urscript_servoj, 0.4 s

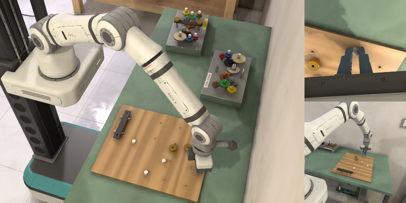R joints 20 56 72 1 51 -42, 686 -231 882, 1 1 -100, 35 -94 -1, 12. Torso joints 544. Base. Camera 714 -822 1893, -20 62 -76, 95 31 0
servoj([0.3575, 0.9779, 1.2653, 0.0154, 0.8966, -0.7291])
rq_move(227)
set_torso([0.544])
set_base([0.000, 0.000, 0.0000])

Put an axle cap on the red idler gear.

servoj([0.2783, 0.8564, 1.3524, 0.0148, 0.9298, -0.6492])
rq_move(255)
